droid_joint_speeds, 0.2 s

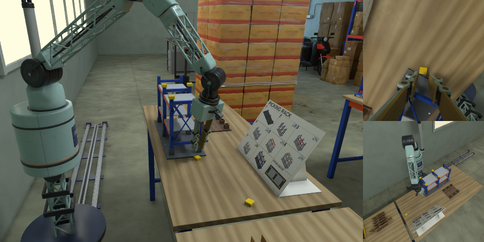R joints 34 51 92 11 48 31, 716 -398 86, -7 22 -97, -95 -30 0, 30. Torso joints 221. Base. Camera 294 -1469 658, 28 89 -37, 96 -29 1

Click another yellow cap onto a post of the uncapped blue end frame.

[-0.01, 0.07, -0.01, 0.02, -0.06, 0.07, 0.83, 0.000, 0.000, 0.000, 0.00]
